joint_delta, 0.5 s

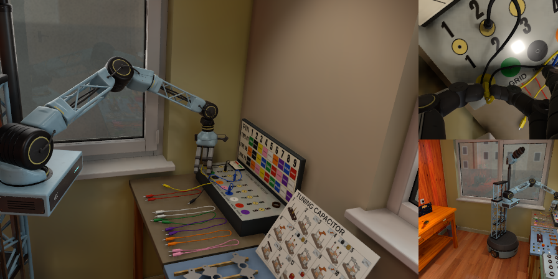R joints -68 67 -48 68 44 62 125, 686 565 863, 7 -7 -100, -25 -97 5, 6, tips 0 -18 157, 30 95 176, 0 11 161, -30 106 171. Torso joints 501. Base. Camera 609 -1118 1631, 4 93 -35, 100 -2 8

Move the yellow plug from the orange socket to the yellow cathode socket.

R504516509493504490503494t500513493i500500500m500476485r500502499 T499 B500500500
